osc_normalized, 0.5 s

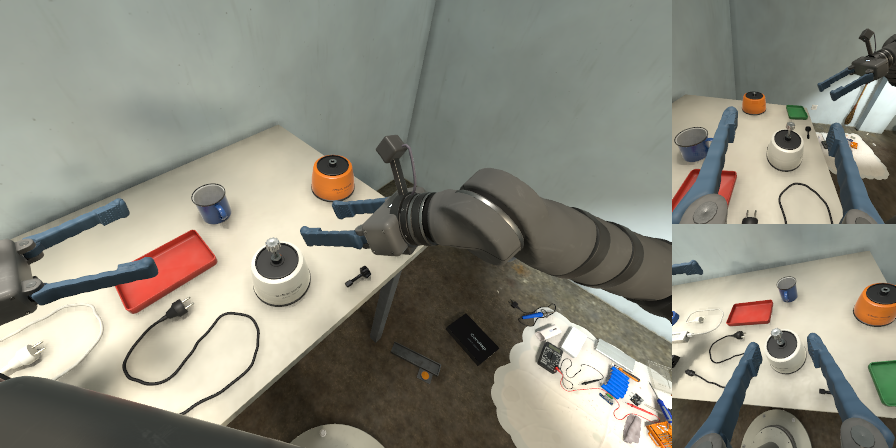R 407 97 262, 31 77 -56, 90 -43 -8, 65. L 299 364 288, 77 -62 -16, -63 -78 -3, 124. Camera 96 16 624, 64 14 -75, 21 -98 0

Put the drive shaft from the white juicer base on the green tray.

[0.024, 0.300, -0.339, -0.050, -0.073, 0.198, -0.05, 0.000, 0.000, 0.000, 0.000, 0.000, 0.000, -1.00]
